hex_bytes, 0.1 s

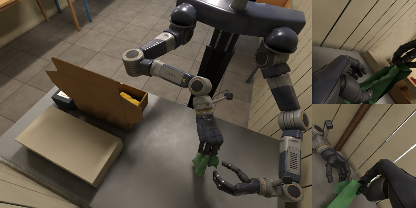R 219 600 230, 7 94 -34, 18 -35 -92, 0, tips 14 40 124, 22 50 126, 7 52 127, -13 47 122, -27 49 110. L 279 689 189, -65 17 74, 75 0 66, 39, tips 15 -21 124, 21 -74 125, 4 -74 125, -12 -73 122, -27 -75 109. Base. Camera 1642, 3 81 59, 100 -4 0

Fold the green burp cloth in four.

800800800800800800FFF8008008008008008008008008008008008008008008007FA7FE8518247F37FAAFA8027F17FE8008008008008187FA800800800800800800800800800
